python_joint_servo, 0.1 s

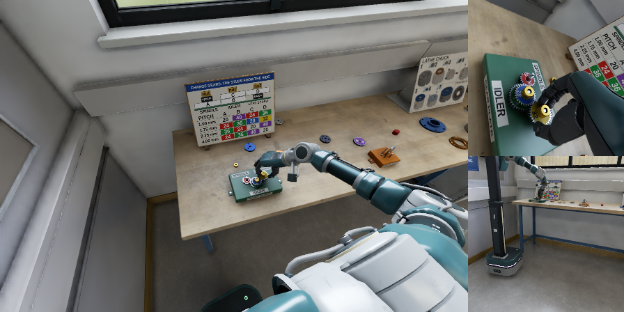R joints 0 61 -18 91 90 -41 -48, 465 -337 931, 7 6 -100, 76 65 9, 28, tips 15 25 124, 24 68 126, 7 69 125, -10 40 66, -21 39 59. Torso joints 886. Base. Head -25 51. Camera 122 -38 1601, 57 -26 -78, -42 -91 0
arm.servo_j([-0.007, 1.064, -0.318, 1.590, 1.575, -0.713, -0.842])
arm.gripper.move(0.028)
arm.move_thumb(0.015, 0.025, 0.124)
arm.move_index(0.024, 0.068, 0.126)
arm.move_middle(0.007, 0.069, 0.125)
arm.move_ring(-0.010, 0.040, 0.066)
arm.move_little(-0.021, 0.039, 0.059)
torso.move(0.886)
base.move(0.000, 0.000, 0.000)
head.move(-0.429, 0.894)

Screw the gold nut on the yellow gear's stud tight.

arm.servo_j([-0.001, 1.059, -0.312, 1.577, 1.613, -0.740, -0.909])
arm.move_thumb(0.014, 0.025, 0.124)
arm.move_middle(0.006, 0.068, 0.125)
